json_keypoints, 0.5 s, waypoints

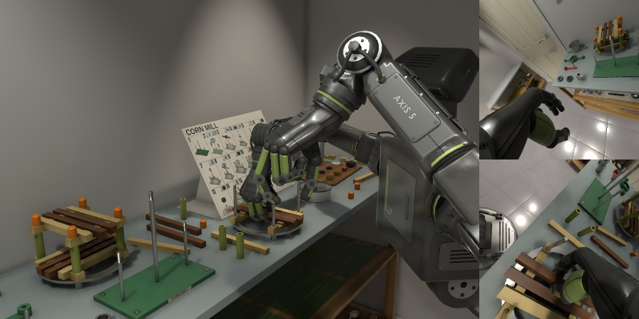R 362 -282 49, -25 -30 -92, 61 69 -40, 14, tips 15 32 124, 24 60 125, 6 61 125, -10 43 56, -22 42 51. L 385 288 308, -1 1 -100, -100 -10 1, 33, tips 15 -23 125, 24 -71 125, 6 -71 125, -10 -40 66, -22 -39 59. Base. Camera 493 958 545, -5 -96 -26, -100 5 -2
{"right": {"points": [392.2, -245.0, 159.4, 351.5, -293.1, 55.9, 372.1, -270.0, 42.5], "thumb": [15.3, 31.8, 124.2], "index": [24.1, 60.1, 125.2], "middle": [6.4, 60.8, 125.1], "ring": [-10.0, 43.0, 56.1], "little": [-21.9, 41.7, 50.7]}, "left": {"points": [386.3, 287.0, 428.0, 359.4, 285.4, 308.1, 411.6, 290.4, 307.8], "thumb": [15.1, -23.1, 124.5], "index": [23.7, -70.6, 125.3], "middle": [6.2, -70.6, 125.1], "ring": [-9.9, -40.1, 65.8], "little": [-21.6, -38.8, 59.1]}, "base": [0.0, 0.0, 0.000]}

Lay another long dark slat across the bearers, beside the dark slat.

{"right": {"points": [392.8, -244.1, 159.6, 349.3, -295.4, 57.9, 375.5, -265.9, 40.9], "thumb": [15.0, 26.3, 124.8], "index": [24.1, 65.7, 125.5], "middle": [6.5, 66.3, 125.4], "ring": [-10.1, 43.3, 56.0], "little": [-21.5, 41.7, 50.7]}, "left": {"points": [386.4, 287.1, 427.9, 359.1, 285.5, 308.1, 411.9, 290.5, 307.7], "thumb": [15.1, -22.3, 125.0], "index": [23.7, -70.7, 125.3], "middle": [6.1, -71.2, 124.9], "ring": [-9.9, -40.1, 65.9], "little": [-21.4, -38.8, 59.2]}, "base": [-0.1, -0.2, 0.000]}
